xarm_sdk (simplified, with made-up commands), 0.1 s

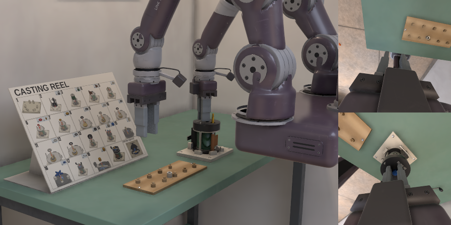R 470 -243 978, -1 0 -100, 82 -57 -1, 18. L 369 190 1033, 0 0 -100, -1 -100 0, 32. Base. Camera -401 1183 1348, 57 -80 -21, -81 -58 1
right.set_servo_cartesian([470.5, -243.1, 978.0, -179.5, 0.2, 55.2])
right.set_gripper_position(163)
left.set_servo_cartesian([369.3, 189.7, 1033.2, -179.8, 0.2, -0.4])
left.set_gripper_position(287)
base.move(0.0, 0.0, 0.0)

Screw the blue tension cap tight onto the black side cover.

right.set_servo_cartesian([474.3, -247.3, 978.0, -179.5, 0.3, 24.4])
right.set_gripper_position(110)
left.set_servo_cartesian([369.4, 189.7, 1033.2, -179.8, 0.2, -0.4])
base.move(-0.1, 0.1, 0.0)
